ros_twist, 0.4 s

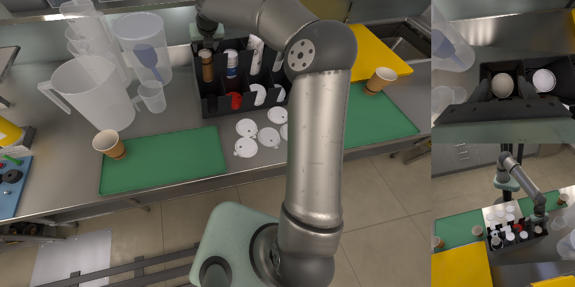R 617 447 242, 42 27 -87, 53 -85 0, 67. Base. Head 20 60. Camera -5 173 672, 46 17 -87, 35 -94 0

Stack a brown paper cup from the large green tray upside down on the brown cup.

twist: {linear: {x: -0.017, y: -0.009, z: 0.052}, angular: {x: 0.00, y: 0.00, z: 0.00}}
gripper: {position: 0.067}
cmd_vel: {linear: {x: 0.000, y: 0.000}, angular: {z: 0.000}}
head: {pan: 0.00, tilt: 0.00}
